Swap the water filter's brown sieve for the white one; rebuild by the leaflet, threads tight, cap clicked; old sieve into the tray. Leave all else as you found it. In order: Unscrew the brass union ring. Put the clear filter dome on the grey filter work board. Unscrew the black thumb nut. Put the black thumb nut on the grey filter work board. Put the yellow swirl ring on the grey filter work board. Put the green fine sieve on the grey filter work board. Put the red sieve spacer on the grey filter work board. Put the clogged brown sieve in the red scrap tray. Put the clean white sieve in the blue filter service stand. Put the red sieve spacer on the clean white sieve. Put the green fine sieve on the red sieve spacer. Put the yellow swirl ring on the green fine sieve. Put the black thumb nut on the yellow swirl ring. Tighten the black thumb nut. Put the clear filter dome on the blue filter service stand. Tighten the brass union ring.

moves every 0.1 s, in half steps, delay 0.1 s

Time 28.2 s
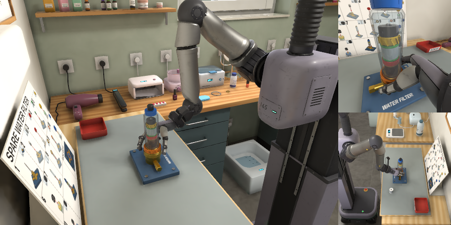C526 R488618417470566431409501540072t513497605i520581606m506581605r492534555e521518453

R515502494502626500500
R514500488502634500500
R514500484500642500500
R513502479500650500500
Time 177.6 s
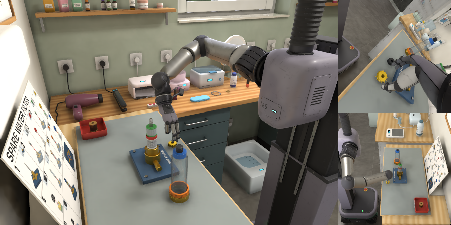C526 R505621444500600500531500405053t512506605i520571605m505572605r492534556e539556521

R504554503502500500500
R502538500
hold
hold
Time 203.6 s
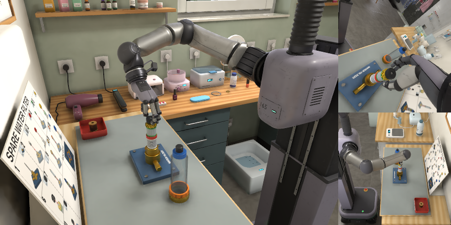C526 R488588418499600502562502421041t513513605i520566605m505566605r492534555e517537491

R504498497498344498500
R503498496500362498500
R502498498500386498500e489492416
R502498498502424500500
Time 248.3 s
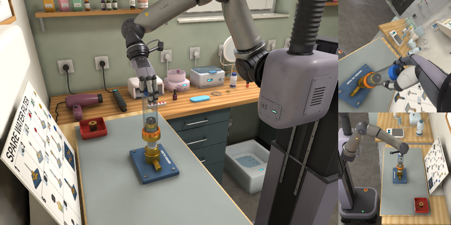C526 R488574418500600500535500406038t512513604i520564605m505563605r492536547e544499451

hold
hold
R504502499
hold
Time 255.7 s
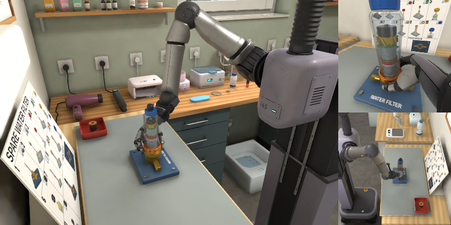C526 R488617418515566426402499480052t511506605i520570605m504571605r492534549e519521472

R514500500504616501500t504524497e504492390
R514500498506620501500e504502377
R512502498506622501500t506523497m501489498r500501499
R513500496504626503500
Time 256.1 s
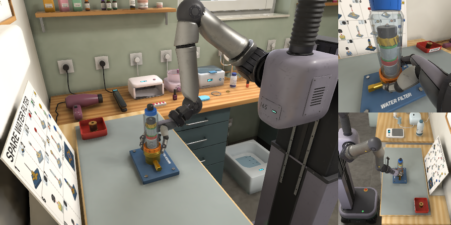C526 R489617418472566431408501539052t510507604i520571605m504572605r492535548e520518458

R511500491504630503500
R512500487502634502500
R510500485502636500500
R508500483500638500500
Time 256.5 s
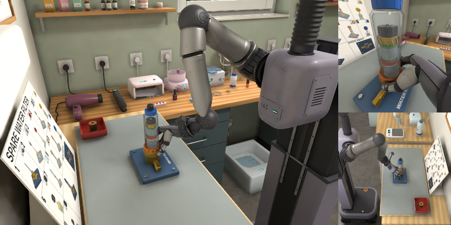C526 R489617418434567465452500588052t511506604i520570605m505570605r492536547e521522442

R504500482500638500500
R502500482500632500500
R500500484500616500500
R500500488500590500500t505524497i499492500
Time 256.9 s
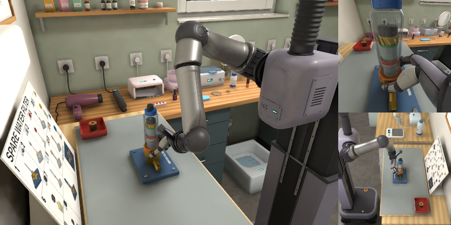C526 R489618418427567516521500598052t512506604i520570605m505571605r492536547e519532434

R499500492500558500500
hold
hold
hold
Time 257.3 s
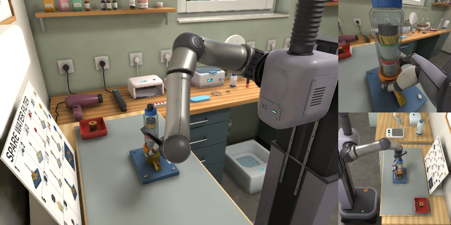C526 R489618417436567538551500586052t513507605i520571605m505571605r492536547e517539431

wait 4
R500498502
hold
hold
R500498502500496500500t501513499i500495500m499494499
R500498502500488500500t500501500i500499500m500499500
R501498504500468500500t500499500i500501500m500501500
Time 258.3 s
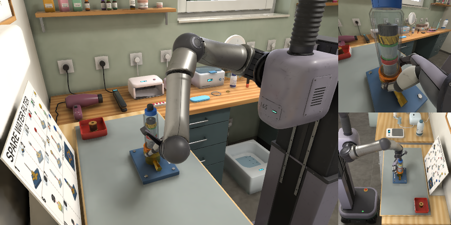C526 R489618417436567538551500586052t513507605i520571605m505572605r492536547e517540431

R503498508500442502500t500497500i500503500m501503500
R503498510500410502500t501497500i500504500m500504500
R502498514500382502500t500493500i500507500m500507500r500499502
R502498516500362500500t500493500i500507500m500507500r500499504
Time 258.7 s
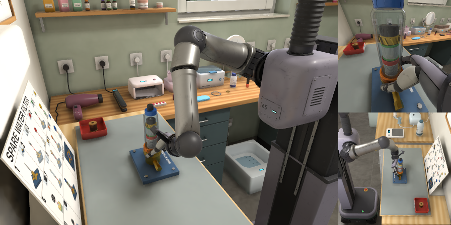C526 R488618418427566516521500598059t513503605i520575605m505575605r492536547e518535432

R502498516500354498500r500498506e516426559
R502500514501356496500r500498505e516436559
R503500510501364496500r500499505e512448562
R501500508501370496500
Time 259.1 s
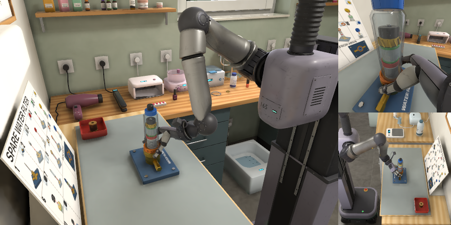C526 R487617419435566462449499586071t513497605i520581605m505581605r492533553e521524439

R501500506500374498500
R499500506500378498500
R497500504500380500500t500501500
R494498503500382500500e494502618
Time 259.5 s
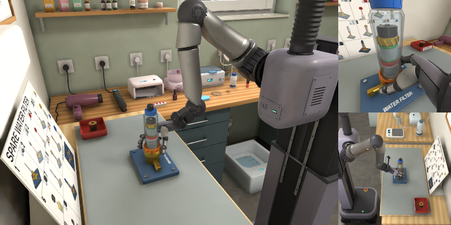C526 R488617418473566430407500536072t513497605i520581605m505581605r492534555e521518452

R492500503502384502500e494512594
R487500504503386504500e489516535
R487502504503388504500e481526473
R486502500504378503500e472542438
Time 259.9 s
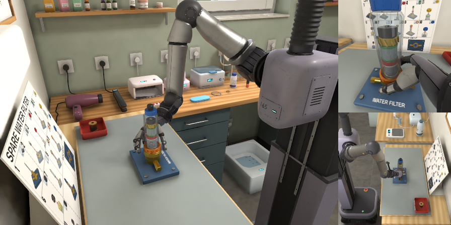C526 R488617418517566426403499477071t513498605i520581605m505581605r492534555e520519466

R491502493504366501500e464564425
R495502491504354499500
R499504490506350497500
R501502490506348499500
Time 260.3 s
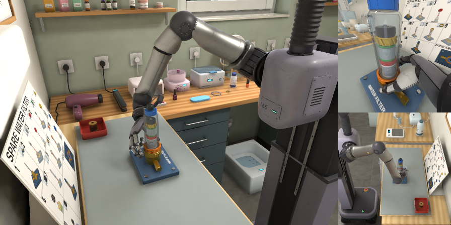C526 R487617418558567454440497420071t513498605i520581605m505581605r492534555e515527456

R504502486504348499500
R504500486502362500500
R506498487502384498500
R505496491502418500500
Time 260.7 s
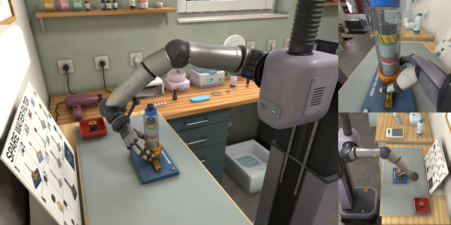C526 R487618418573567515521499402071t513498605i520581605m505581605r492534555e510551442

hold
hold
hold
hold
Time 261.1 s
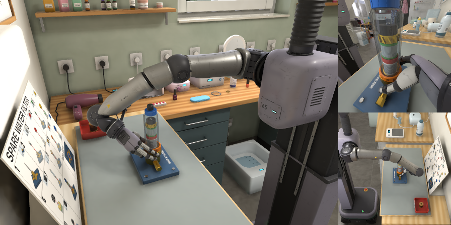C526 R487618418568567530540500408071t513498605i520581605m505581605r492534555e510557439

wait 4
R504498499
hold
hold
hold
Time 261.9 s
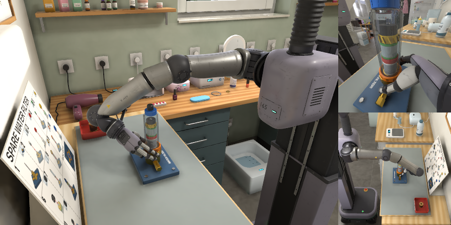C526 R487618417568567530540500409071t513498605i520581605m505581605r492534555e510557439

R503498496500502500500t500502500i500499500m500498500
R503498496500504500500t500510500i500490500m500490500
R502498498500510500500t500512500i500488500m500488500
R502498500500516500500t499511500i500489500m500488500
R502498502500534500500t500501500i500501500m500499500
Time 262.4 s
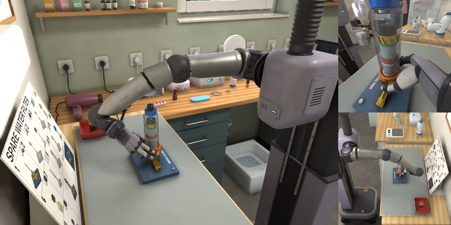C526 R487618417569567529539500408056t513505605i520573606m505573605r492534555e510556439

R501498506500554500500t501509500i500498500m500497500r500500499
R501498510500582500500t502518499i499494500m500494499r500500497e500414548
R502498512500606500500t502522498i499491500m500491499
R504498513500624500500t502523497i499489499m499489498
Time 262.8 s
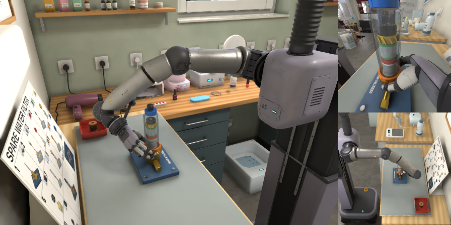C526 R487618417573567512516500401053t513506605i520572606m506572605r492534554e510549442

R508498513500632500500i499489499m499488498r500500498
R511498511500636500500m500489498r500500498
R513498512500636500500m500490498r500500498
R515498510500634498500
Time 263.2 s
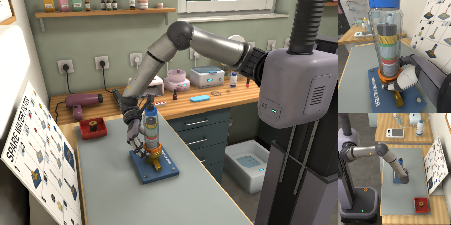C526 R487618418564567463451498413052t513506605i519570605m505570605r492534551e513532453

R515498506500632498500m500492499r500500498
R518498502501626496500
R518498500503620496500
R518500498503616496500i500493499m501493498r500501498
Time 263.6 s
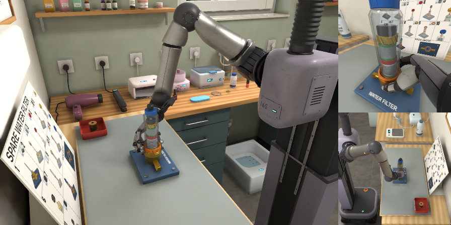C526 R488617418525566429406498466052t512505605i519569605m504569605r492534549e518521464

R517500496504618499500
R517500494504620501500t506525497m501491498
R515500494504622503500
R513500492504624503500t507524497i500491500r500501500e519516386
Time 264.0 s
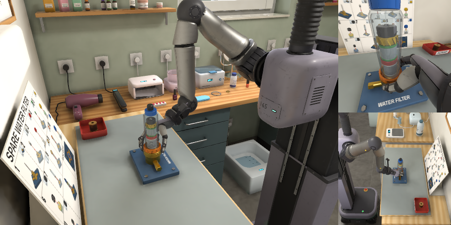C526 R488617418481566428404501527052t509506604i519570605m505571605r492535547e521518455

R511500489504628503500e518524395
R510500485502632502500e510536411
R508500483502636502500
R507500481500636500500
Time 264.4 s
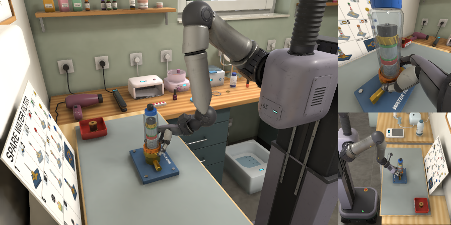C526 R489618418440567456441500581052t511506604i519570606m505570605r492535547e523520439

R505500480500638500500
R503500480500634500500
R500500482500620498500
R498500486500600498500
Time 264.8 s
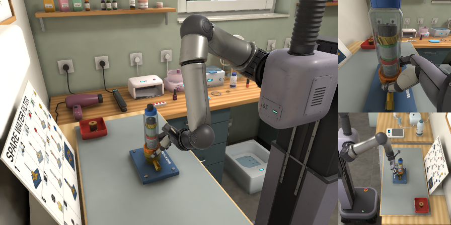C526 R489618418426567506508500600052t511506604i520570606m505570605r492535547e521529431

R497500490500566498500
hold
hold
R500498498502506502500
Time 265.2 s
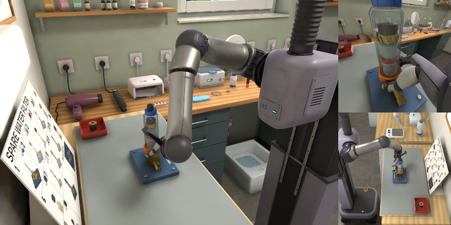C526 R490618417436568536549500587052t513507605i520571606m505571605r492535547e519538428

hold
hold
R500498500
hold
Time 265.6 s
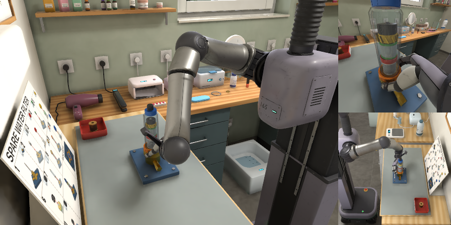C526 R490618417436567538551499586052t513507605i520571606m505571605r492535547e519539428

Rt504522497m499490498r500501499
R500498500500496500500t502511500i499495500m500495500
R500498500500492500500t500499500i500501500m501500500r500499500
R502498502500476500500t500498500i500502500m500502500r500499501
R501498504500454502500t500497500i500503500m500503500
R503498508500424500500t500496500i500503500m500503500
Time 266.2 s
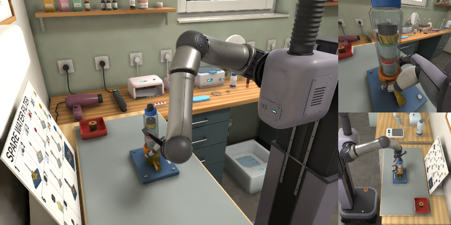C526 R489618417434567534546499589056t513505605i520573606m505573605r492535547e519538428

R502498512500392500500t500492500i500508500m500508500r500500502
R502498516500370500500i500506500r500499505
R502498518500356500500
R502500516500356498500t500499500r500499505
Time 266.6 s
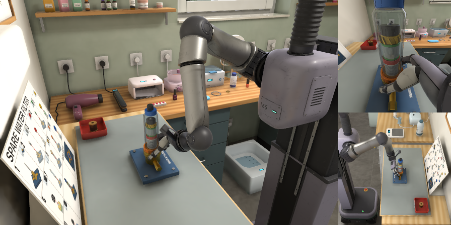C526 R488618417425566495492499600070t513498605i520580606m505581605r492535551e522529431

R502500512501364496500r500499504e516446547
R503502510501370496500
R501500506501376496500
R499500506500378498500
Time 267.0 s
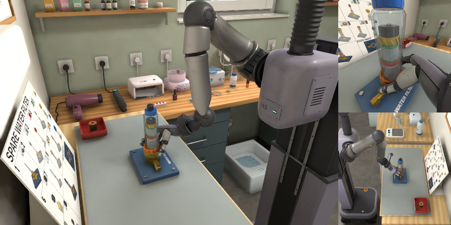C526 R488618418452566442423499563071t513497605i520581606m505582605r492533555e524519441

R497500504500378498500
R494500503500378500500e479500612
R492500503500376502500e481508598
R489500505502376502500e482518546
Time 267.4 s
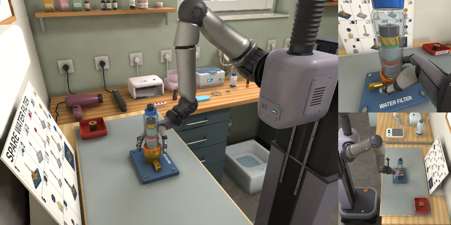C526 R488618417497565424400500505071t513497605i520581606m505582605r492533555e521518457

R487500504504374503500e477532505
R488502500504368503500e469548472
R491502495504358501500
R495504493504352501500
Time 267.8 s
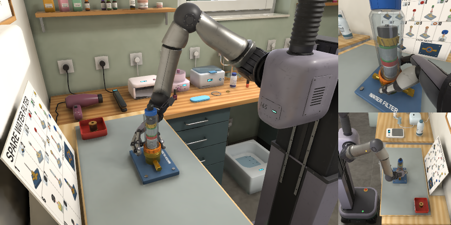C526 R487617417537566435414498449071t513497605i520581606m505582605r492533555e518521457

R497504492506348499500
R501502490504348499500
R502500486504348499500e472636440
R504500486502362500500
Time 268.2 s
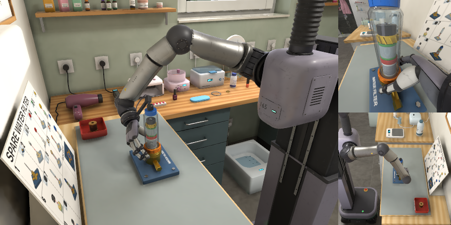C526 R487618417572567482477499403071t513497605i520581606m505582605r492533555e512536448

R504498488502384500500
R505498493502420500500
R505496495502454500500
hold
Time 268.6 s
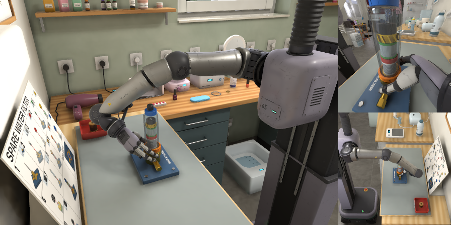C526 R487618417570567526535500406071t513497605i520581606m505582605r492533555e510555440

hold
hold
hold
R502498498498502502500t500501500m500498500
R500500500498504502500t500509500i500491500m500490500
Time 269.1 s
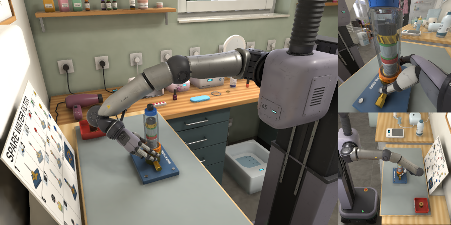C526 R488618417568567530541500409071t513497605i520581606m505582605r492533555e510558439

R500498500498510502500t500511500i500489500m500488500
R500498502500516500500t500511500i500490500m500488500
R501498504500534500500t500509500i500497500m500495500
R501498506500554500500t500503500i500499500m500499500
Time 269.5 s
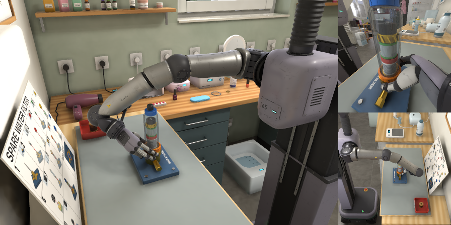C526 R487618417569567527537499407054t513505605i520573606m505572605r492533555e510556440

R501498510500582500500t501511500i499495500m500495499r500501498
R500498512500608500500t501519498i499491499m500491498r500500497e509392558
R502498514500624500500t502522498i499490500m500489498e517382569
R506498515502632500500t501522497i499489499m500489498r500500498e526380576
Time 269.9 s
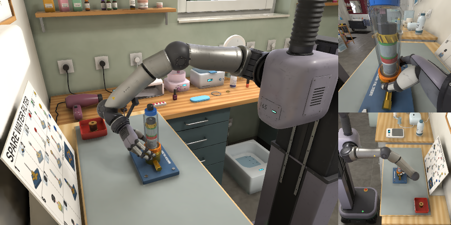C526 R487618417574567501502499400053t513506605i520572606m505571605r492534554e510546445

R508498513502636500500t501523497i499489499r500500498e534388577
R511496511502636500500r500500498e540400578
R513496510500634498500r500500498e540416576
R515496508500632498500e537434569
